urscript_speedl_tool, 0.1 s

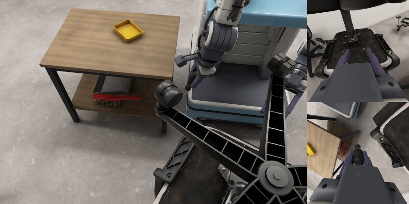R 125 601 524, -12 96 27, 17 29 -94, 27. L 369 637 410, -55 42 -72, -79 0 61, 50. Camera 1288, -1 81 59, 100 1 0

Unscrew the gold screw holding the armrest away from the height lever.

speedl(in_tool([-0.032, -0.052, 0.026, 0.41, -0.15, 0.59]), a=5) # right
rq_move(255) # right
speedl(in_tool([0.000, 0.000, 0.000, 0.00, 0.00, 0.00]), a=5) # left
rq_move(96) # left
